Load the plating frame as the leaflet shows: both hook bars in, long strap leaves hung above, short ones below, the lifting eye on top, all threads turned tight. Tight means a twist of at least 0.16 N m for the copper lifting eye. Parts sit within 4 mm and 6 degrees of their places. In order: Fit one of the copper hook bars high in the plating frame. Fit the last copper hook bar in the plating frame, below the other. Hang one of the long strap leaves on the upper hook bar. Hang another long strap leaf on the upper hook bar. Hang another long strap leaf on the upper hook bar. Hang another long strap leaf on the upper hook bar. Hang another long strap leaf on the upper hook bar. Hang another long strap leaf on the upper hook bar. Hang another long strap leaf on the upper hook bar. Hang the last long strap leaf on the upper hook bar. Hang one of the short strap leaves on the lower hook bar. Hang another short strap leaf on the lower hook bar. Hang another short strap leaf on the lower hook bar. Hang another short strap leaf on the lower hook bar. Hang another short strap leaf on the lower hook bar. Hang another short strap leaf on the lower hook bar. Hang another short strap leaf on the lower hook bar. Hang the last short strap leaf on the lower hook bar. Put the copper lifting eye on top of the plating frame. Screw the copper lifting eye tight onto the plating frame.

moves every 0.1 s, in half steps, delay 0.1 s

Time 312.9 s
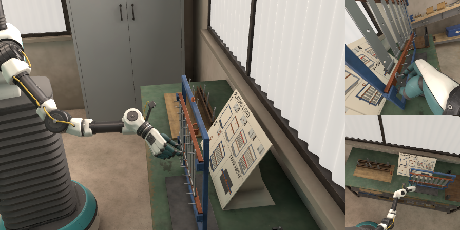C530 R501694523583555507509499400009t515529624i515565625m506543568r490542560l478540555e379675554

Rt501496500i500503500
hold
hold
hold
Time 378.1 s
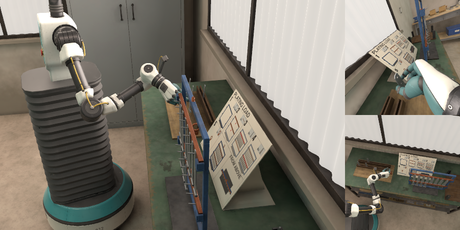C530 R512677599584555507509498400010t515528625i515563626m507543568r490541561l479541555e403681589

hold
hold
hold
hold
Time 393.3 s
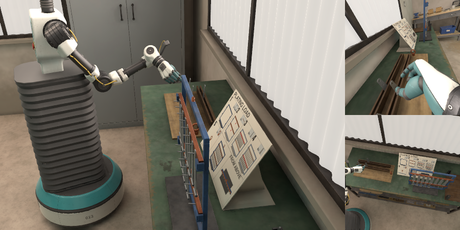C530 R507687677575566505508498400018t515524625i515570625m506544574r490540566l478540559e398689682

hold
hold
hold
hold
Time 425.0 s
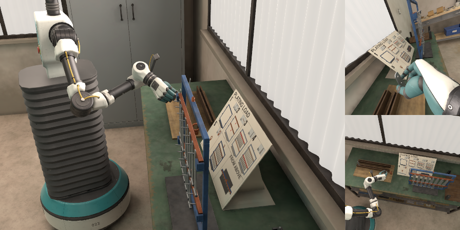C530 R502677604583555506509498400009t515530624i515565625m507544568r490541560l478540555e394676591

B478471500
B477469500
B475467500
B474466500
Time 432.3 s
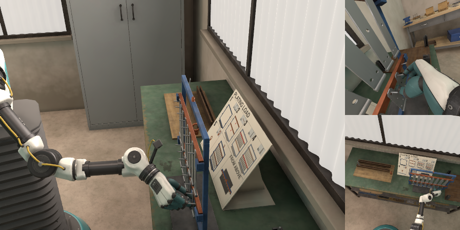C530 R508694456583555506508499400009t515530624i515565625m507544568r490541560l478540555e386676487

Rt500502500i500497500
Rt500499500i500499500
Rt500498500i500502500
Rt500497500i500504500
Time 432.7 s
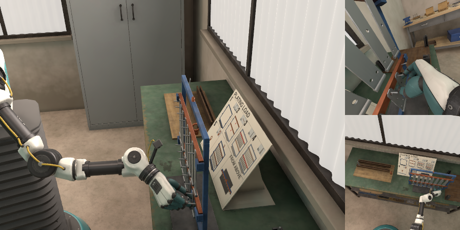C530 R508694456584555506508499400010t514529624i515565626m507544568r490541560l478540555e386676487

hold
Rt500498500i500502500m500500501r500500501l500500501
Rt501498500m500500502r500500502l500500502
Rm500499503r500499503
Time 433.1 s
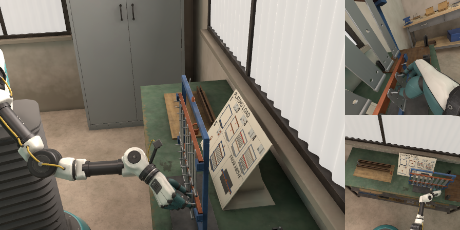C530 R508694456584555506508499400015t514526624i515569626m507544569r490541561l478540555e386676487

R487494500m500499503r500499503l500500502
R468490497m499500502r500499503
R447488497m499500502l500500502
R430484498r500500502
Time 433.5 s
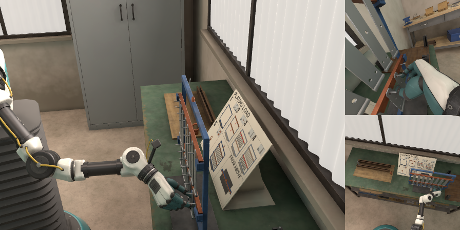C530 R506694456584555506508499400016t515525624i515569626m507543572r490540564l478540557e384677484

R433484522499500502500m500501502
R452486555l501499501
R473488590499500504500
R484490608500500506500
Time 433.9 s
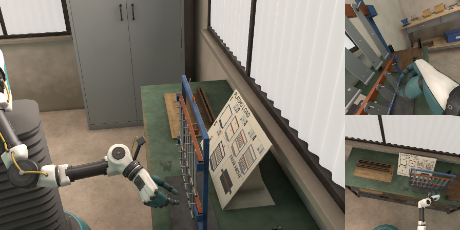C530 R495692459583555506508499400016t515525624i515569626m506543574r490540566l478540559e373678475

R488490616500500506500
R488490616500500506500
R486490615498500506500
R486488615498498506500
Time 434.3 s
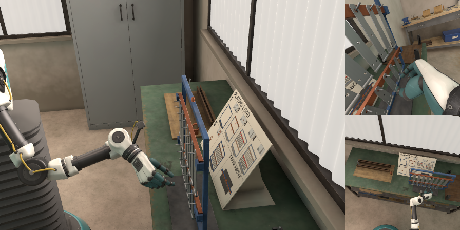C530 R492691480581559506508499400016t515525624i515569626m506544574r490540566l479539559e375686490

R485488614
R485488614501500504500
R485488614500500506500
R486490615500500506500
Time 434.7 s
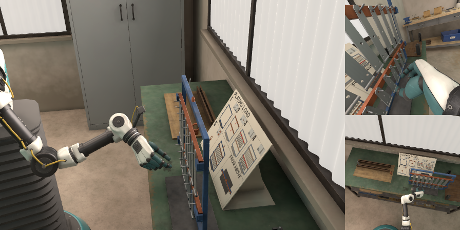C530 R489689503579561506508499400016t515525624i515569626m506544574r490540566l479539559e376691511

R487490613499500504500
R486490611499500504500
R486490594499500504500
R489492572501500504500
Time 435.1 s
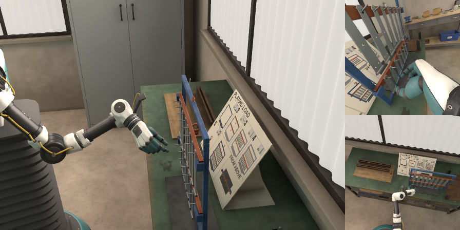C530 R487688524576564505508498400016t515525624i515569626m506544574r490540566l479539559e377691532

R494494542
R497496518
hold
R498496501
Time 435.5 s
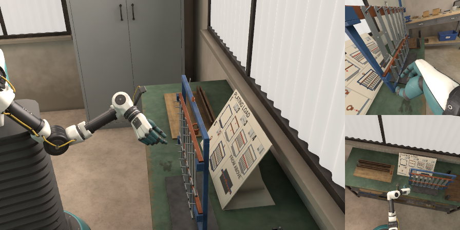C530 R486687534575566505508499400016t515525624i515569626m506544574r490540566l479539559e376689540

hold
hold
B501501500
B503505500
B506511500
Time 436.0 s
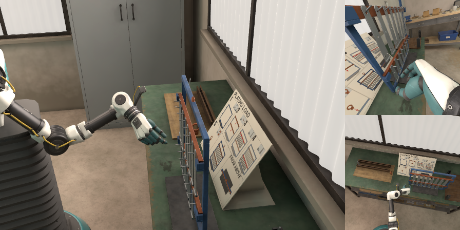C530 R486687535575566505508499400016t515525624i515569626m506544574r490540566l479539559e376689541

B509517500
B513523500
B516529500
B519535500
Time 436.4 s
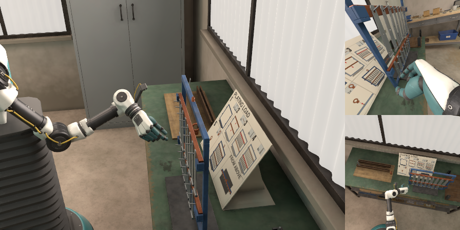C530 R486687542575566505508499400016t515525624i515569626m506544574r490540566l479539559e377689549

B521540500
B524544500
B526548500
B528552500
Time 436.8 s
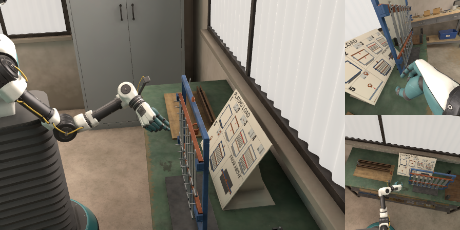C530 R488687561575566505508499400016t515525624i515569626m506544574r490540566l479539559e379689567

B531555500
B532558500
B533561500
B535563500
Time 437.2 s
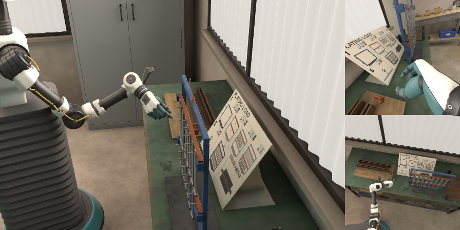C530 R491687584575566505508499400016t515525624i515569626m506544574r490540566l479539559e382689593

B535564500
B536566500
B536565501
B536565501
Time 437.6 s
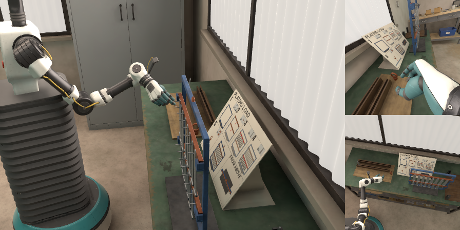C530 R495687618575566505508499400016t515525624i515569626m506544574r490540566l479539559e386689624

B534564500
B534562500
B533560500
B531557500
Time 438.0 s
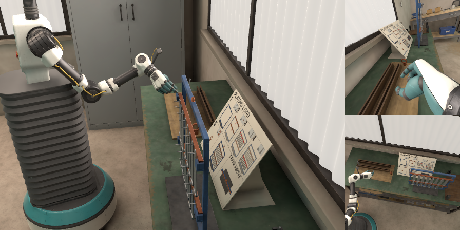C530 R499687649575566505508499400016t515525624i515569626m506544574r490540566l479539559e389689655

B530555500
B529552500
B526547500
B523542500
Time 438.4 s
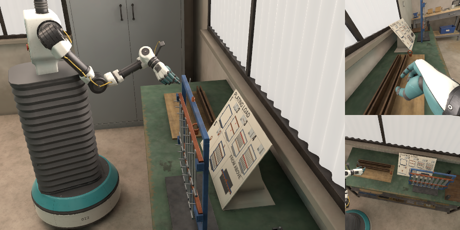C530 R502687676575566505508499400016t515525624i515569626m506544574r490540566l479539559e393689682

B520537500
B517532500
B515527500
B512521500
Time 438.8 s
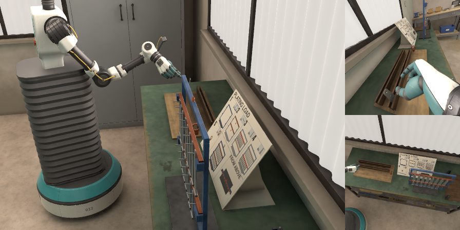C530 R504687693575566505508499400016t515525624i515569626m506544574r490540566l479539559e394689700

B509515500
B505509500
hold
hold
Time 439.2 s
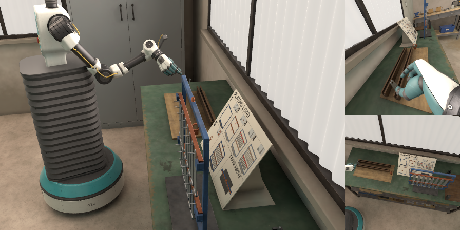C530 R505687703575566505508499400016t515525624i515569626m506544574r490540566l479539559e396689708

hold
hold
hold
hold
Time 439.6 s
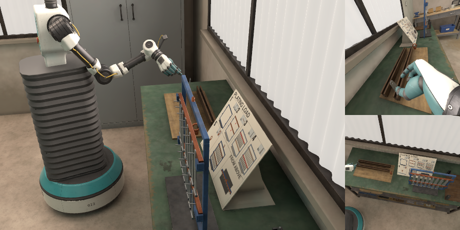C530 R505687702575566505508499400016t515525624i515569626m506544574r490540566l479539559e396689708

hold
hold
R498500499t500499500i500501500
R504520495t500495500i500504500
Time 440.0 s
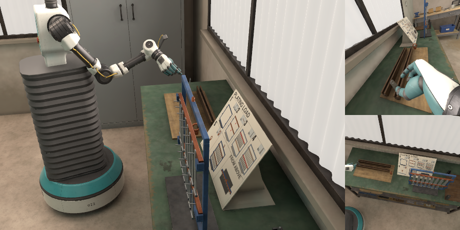C530 R505687703575566505508499400016t515525624i515569626m506544574r490540566l479539559e396689709

R513542491
R530566490t500497500
R546572493
R549564496500498500500
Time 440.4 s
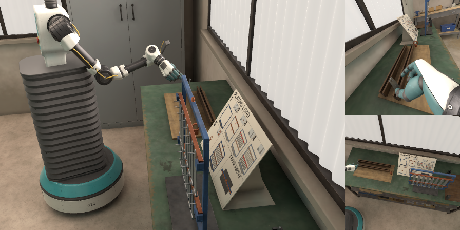C530 R509697701575566505508499400023t515521624i515573626m506544574r490540566l479539559e396689706

R544546501
R526522504
R513508504
hold
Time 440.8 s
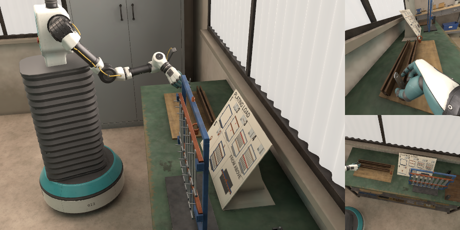C530 R517706701575566506509499400023t515521624i515573626m506544574r490540566l479539559e401686705

hold
hold
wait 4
R498494499499500498500t500512500i500488500
R499494498t500505499i500495499m500500499r500500499
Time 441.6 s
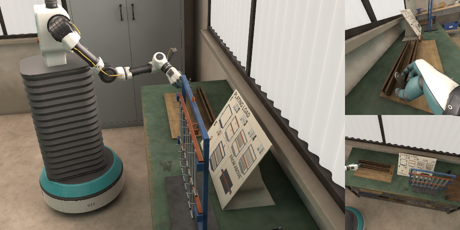C530 R517706701575566506509499400022t515521624i515573626m506544574r490540566l479539559e402686705

Rt500504500i500496500m500499500r500501500
Rt500503500i500495500
Rt500502500i500496500
Rt500504500i500495499
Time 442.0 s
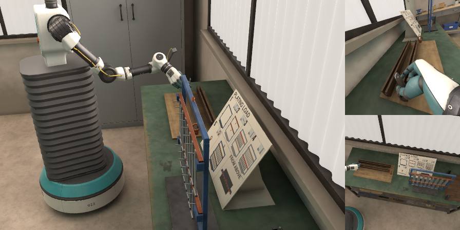C530 R518706701576565506509498400011t515528624i515565626m506543574r490541566l479539559e402686705

Rt500502500i500496499m500501500
Rt500504499i500495499m500500498r500500497l500500498
Rt501505499i501494499m500500497
Rt500505499m500500497l500500497
Rm500500497r500500497
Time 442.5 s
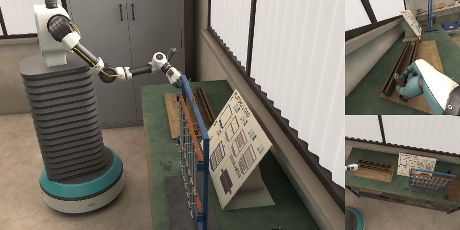C530 R517706701576565506509498400010t515528624i515563626m506543572r490541564l479539558e402686705

R496496501
R491496502m500500497l500501498
R489486501
R491466502
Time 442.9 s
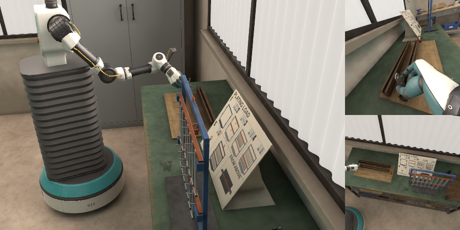C530 R517706701576565506509498400010t515528625i516563626m506543569r491541561l479540555e401686705

R492438500
R487412500
R475398494
R461392484
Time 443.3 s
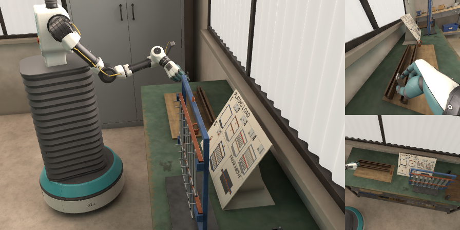C530 R515696701576565506509498400010t515528625i516563626m506543568r491541561l478540555e401686705

R454410459499502496500
R456442422500502494500
R463474393500500492500
R467488380500500492500
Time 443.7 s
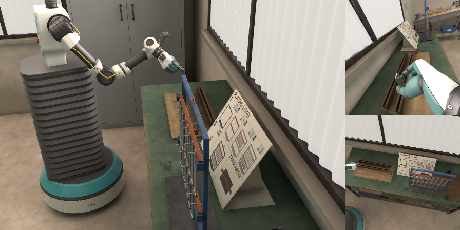C530 R507679690577563505508498400010t515528625i516563626m506543568r491541561l478540555e400688701

R467492380501500490500
R467490381501500490500
R467492386501500490500
R469492388500500492500t502505499r499501499
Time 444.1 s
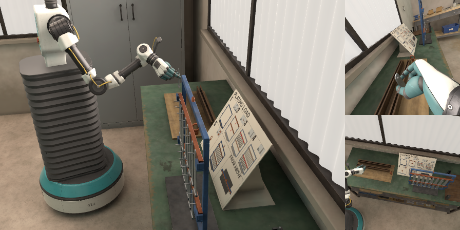C530 R501678666581558506509499400010t515528625i516563626m506543568r491541561l478540555e394692675

R474492407500500494500
R479492429499500496500
R487494461
R493494483
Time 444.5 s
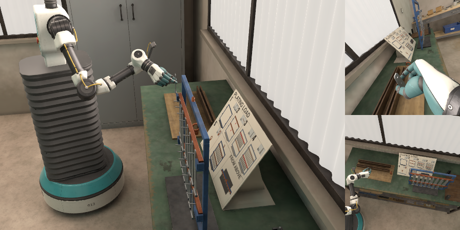C530 R497677649584554507509498400010t516528625i516563626m506543568r490541560l478540554e386684647

hold
hold
hold
R498498501501500498500
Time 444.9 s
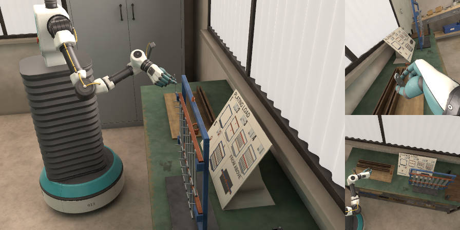C530 R497677648584554507509498400010t516528625i516563626m506543568r490541560l478540554e385682642

hold
B499499500
B498496500
B497494500
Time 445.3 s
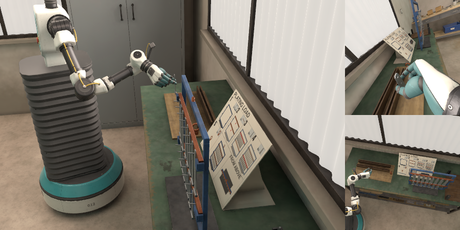C530 R497677648584554507509499400010t516528625i516563626m506543568r490541560l478540554e385682642

B495491500
B494489500
B493486500
B491484500
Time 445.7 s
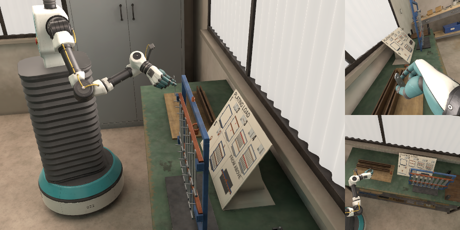C530 R496677643584554507509499400010t516528625i516563626m506543568r490541560l478540554e384681638

B490481500
B489479500
B487477500
Rt500506499i500496499 B486475500
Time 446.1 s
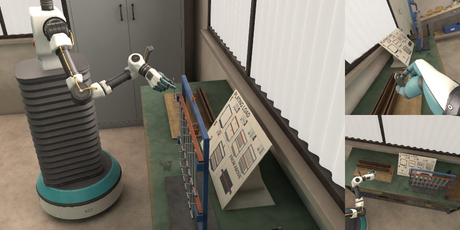C530 R495677634584554507509499400010t516528625i516563626m506543568r490541560l478540554e384682629

B485472500
B484470500
B483468500
B482467500
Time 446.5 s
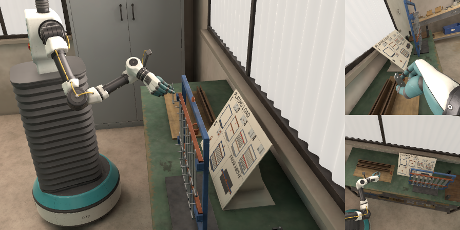C530 R494677620584554507509499400010t515528625i515563626m506543568r490541560l478540554e382682616

B481465500
B481464500
B480463500
B479461500
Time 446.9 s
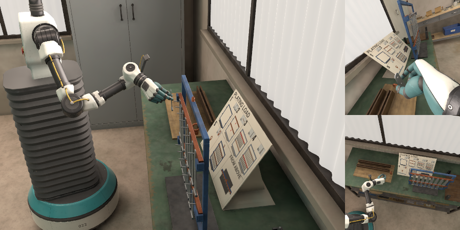C530 R492677603584554507509499400010t515528625i515563626m506543568r490541560l478540554e380682599

B478460500
R498496499 B478459500
B477458500
B477457500
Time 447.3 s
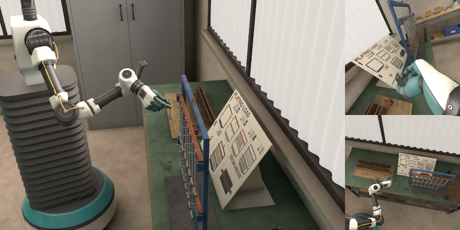C530 R490677584584554507509499400010t515528625i515563626m506543568r490541560l478540554e378682580

B477457500
B477457500
B476456500
B476456499
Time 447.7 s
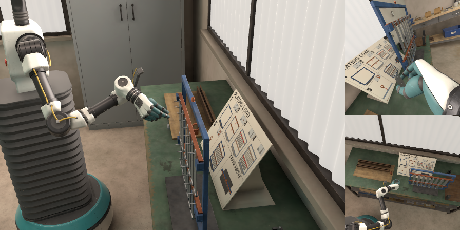C530 R488677563584554507509499400010t515528625i515563626m506543568r490541560l478540554e376682560

B476456499
B476456500
B477457500
B477457500
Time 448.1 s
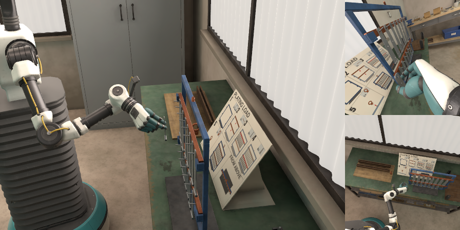C530 R485677541584554507509499400010t515528625i515563626m506543568r490541560l478540554e374682538

B477458500
B478459500
B478460500
B479461500
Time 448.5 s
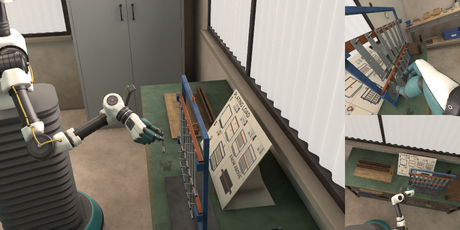C530 R483677524584554507509499400010t515528625i515563626m506543568r490541560l478540554e371682518

B480462500
B480463500
B481466500
B482467500
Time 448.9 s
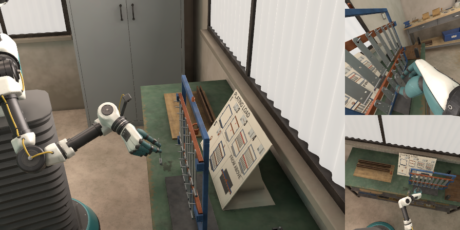C530 R481677503584554507509499400010t515528625i515563626m506543568r490541560l478540554e369682500

B483469500
B485471500
B486472500
B486474500
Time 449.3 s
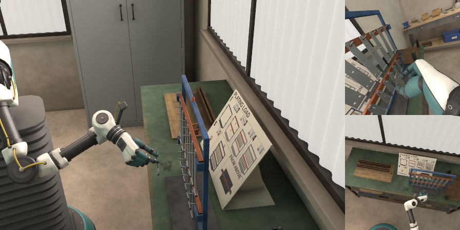C530 R479677488584554507509499400010t515528625i515563626m506543568r490541560l478540554e368682484

B487477500
Rt500505499i501495499 B489479500
B490482500
B491484500
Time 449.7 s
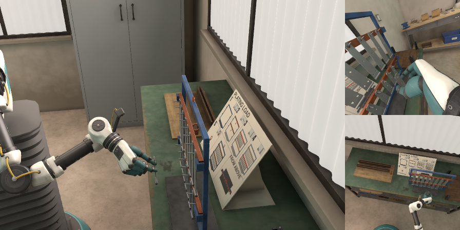C530 R478677477584554507509499400010t515529625i515563626m506543568r490541560l478540554e367682473

B493486500
B494489500
B495492500
B497494500
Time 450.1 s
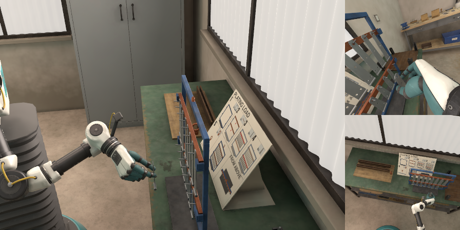C530 R478677471584554507509499400010t515529625i516563626m506543568r490541560l478540554e366682466

B498496500
hold
hold
hold
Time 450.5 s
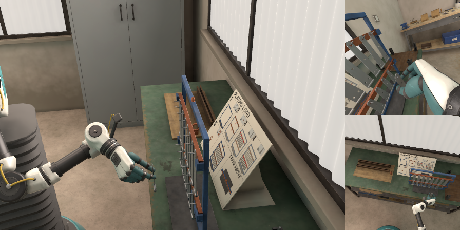C530 R477677470584554507509499400010t515529625i516563626m506543568r490541560l478540554e366682464

R511504484
R525514466
R539524445
R549528435
